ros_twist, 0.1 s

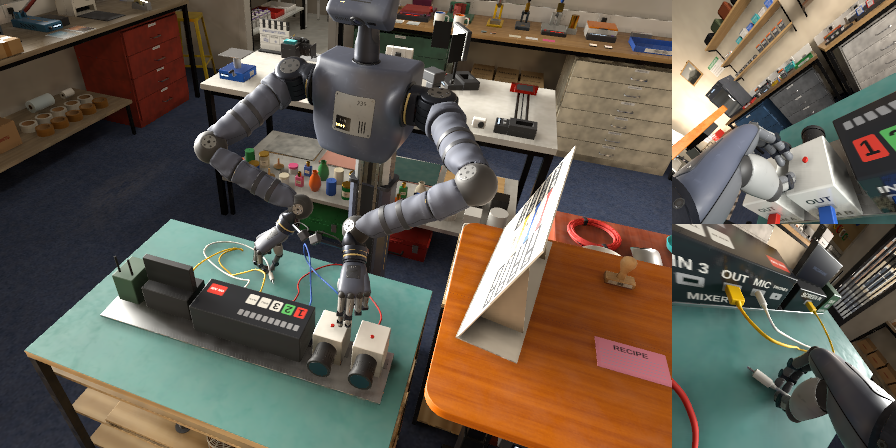R 407 -119 14, 1 1 -100, 72 -69 0, 3, tips 16 39 123, 23 58 124, 6 57 125, -10 42 57, -22 41 52. L 567 206 119, 32 13 -94, -86 -38 -35, 15, tips 15 -32 124, 24 -62 125, 6 -62 126, -10 -40 66, -21 -39 60. Base. Camera 1264 497 979, -72 -34 -60, -45 89 4

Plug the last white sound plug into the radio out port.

right_twist: {linear: {x: 0.000, y: 0.000, z: 0.000}, angular: {x: 0.00, y: 0.00, z: 0.00}}
right_gripper: {position: 0.002}
right_thumb: {thumb_x: 0.000, thumb_y: 0.000, thumb_z: 0.000}
right_index: {index_x: 0.000, index_y: 0.000, index_z: 0.000}
right_middle: {middle_x: 0.000, middle_y: 0.000, middle_z: 0.000}
right_ring: {ring_x: 0.000, ring_y: 0.000, ring_z: 0.000}
right_little: {little_x: 0.000, little_y: 0.000, little_z: 0.000}
left_twist: {linear: {x: 0.000, y: 0.000, z: 0.000}, angular: {x: 0.00, y: 0.00, z: 0.00}}
left_gripper: {position: 0.035}
left_thumb: {thumb_x: 0.000, thumb_y: 0.000, thumb_z: 0.000}
left_index: {index_x: 0.000, index_y: 0.000, index_z: 0.000}
left_middle: {middle_x: 0.000, middle_y: 0.000, middle_z: 0.000}
left_ring: {ring_x: 0.000, ring_y: 0.000, ring_z: 0.000}
left_little: {little_x: 0.000, little_y: 0.000, little_z: 0.000}
cmd_vel: {linear: {x: 0.000, y: 0.000}, angular: {z: 0.00}}
